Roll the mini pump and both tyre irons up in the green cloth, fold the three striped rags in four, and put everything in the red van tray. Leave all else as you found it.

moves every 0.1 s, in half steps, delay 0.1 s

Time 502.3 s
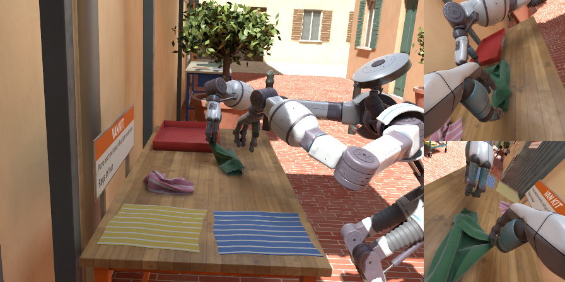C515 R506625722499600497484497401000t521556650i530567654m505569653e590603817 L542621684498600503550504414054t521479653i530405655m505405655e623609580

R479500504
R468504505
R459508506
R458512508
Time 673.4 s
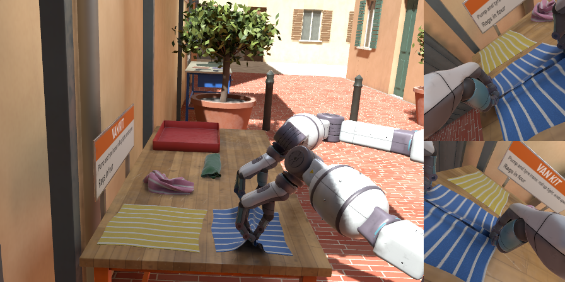C515 R539643586500600500400500501000t522557650i530568653m506568652e626599684 L538643526500600500600500495000t521445651i530431654m506434652e624613428

R500492500 L499492502
R500496500
Li499517493
Lm501504498
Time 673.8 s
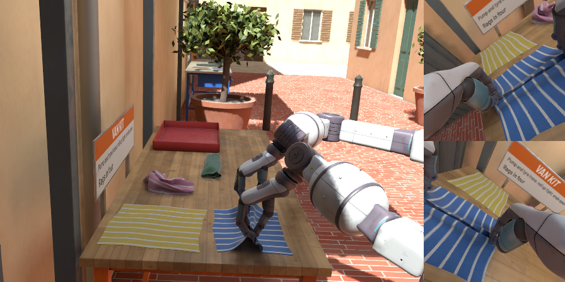C515 R539641585500600500400500501000t522557650i530568653m506568652e625598684 L538641526500600500600500495000t521445651i530431654m506434652e624613428

hold
hold
hold
hold
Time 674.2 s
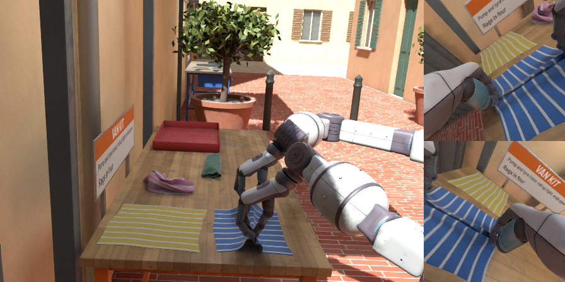C515 R539641585500600500400500501000t522557650i530568653m506568652e625598684 L538642526500600500600500495000t521445651i530431654m506434652e624613428

hold
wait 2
R500494500 L500494500
R500486500e502484501 L500486500
R500476500e502482501 L500476500
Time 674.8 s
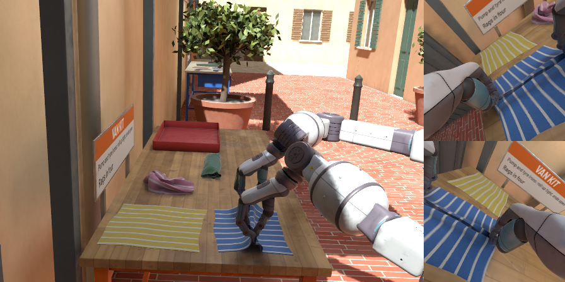C515 R539640585500600500400500501000t522557650i530568653m506568652e626597684 L538640526500600500600500495000t521445651i530431654m506434652e624612428

R500470500 L501470498
R500470500 L500468500
R500470500 L500468500
R500470500 L500468500
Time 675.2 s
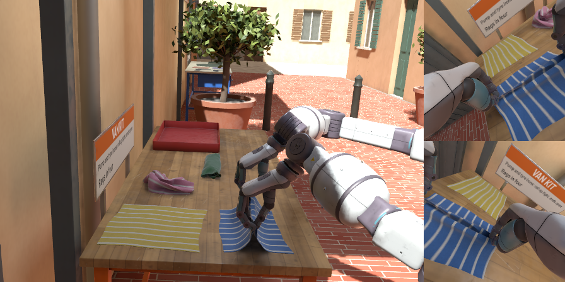C515 R539633585500600500400500501000t522557650i530568653m506568652e625594684 L538633526500600500600500495000t521445651i530431654m506434652e623609429

R500468500i499486495 L500468500e497478500
R500468500 L500468500
R500468500 L500466500
R500468500m501495498e500480497 L500468500
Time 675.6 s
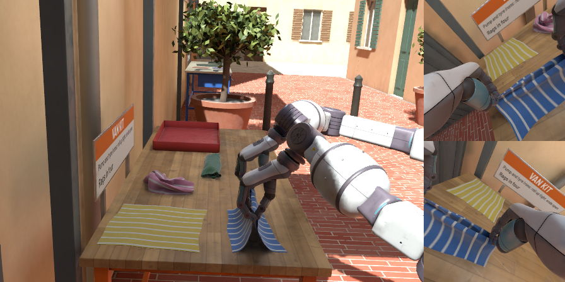C515 R539626585500600500400500501000t521557650i530568654m506568652e625592683 L538626526500600500600500495000t521445651i530431654m506434652e622605430

R500470500e501476498 L500468500
R500468500e500482497 L500468500
R500468500 L500468500
R500468500 L500468500
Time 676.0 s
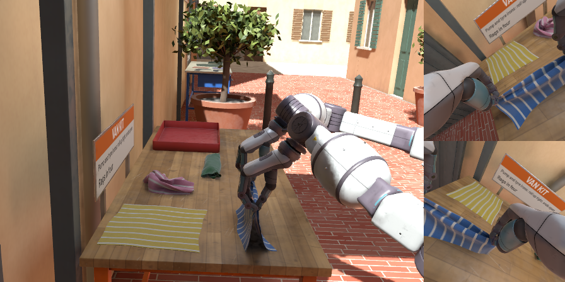C515 R539619585500600500400500501000t522556650i529568654m506567652e625588683 L538619526500600500600500496000t521445651i530431654m506434652e621602431

R500472500 L500470500
R500476500 L500474500
R500482500 L500482500
L500492500
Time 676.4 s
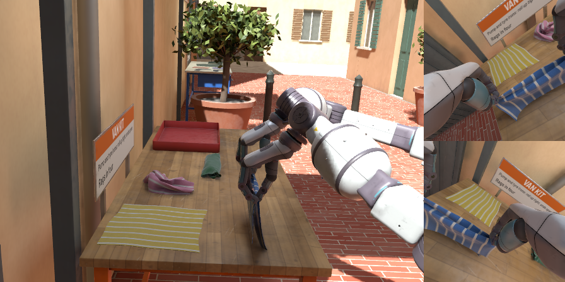C515 R539614586500600500400500501000t522556650i529568654m506567652e625586682 L538614526500600500600500495000t521445651i530431654m506434652e620599432

hold
R500500500
hold
hold
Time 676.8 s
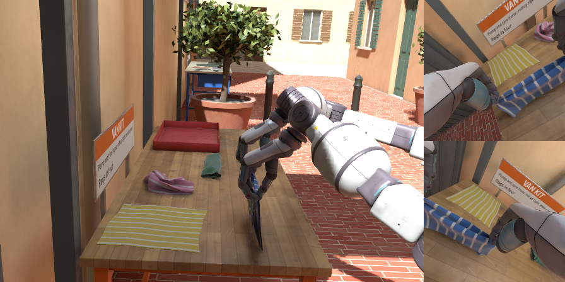C515 R539614586500600500400500501000t522556650i529568654m506567652e625585682 L538613526500600500600500495000t521445651i530431654m506434652e620599432

hold
hold
hold
hold
